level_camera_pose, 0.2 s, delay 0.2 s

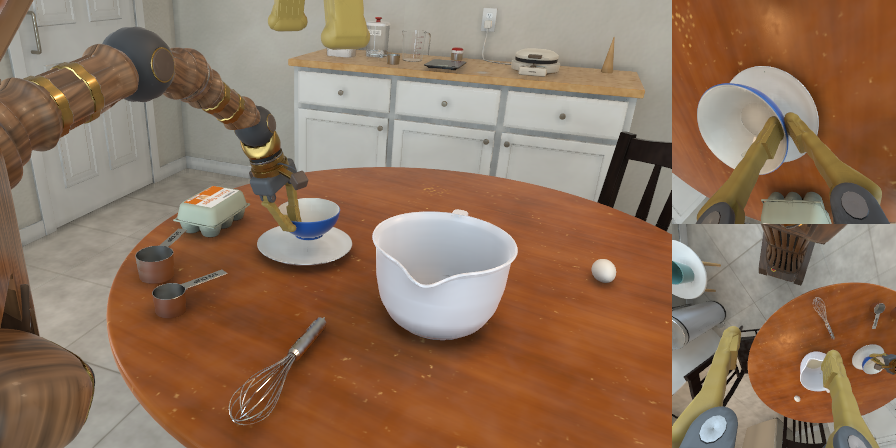R -15 36 431, 0 100 0, -39 0 92, 100. L -77 458 1027, 29 95 14, -50 27 -82, 4. Camera 553, 1 41 91, 100 -3 0
R496509358500600500461500592100 L481615507529595514450527418004

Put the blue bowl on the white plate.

L479622510527595515450528418000
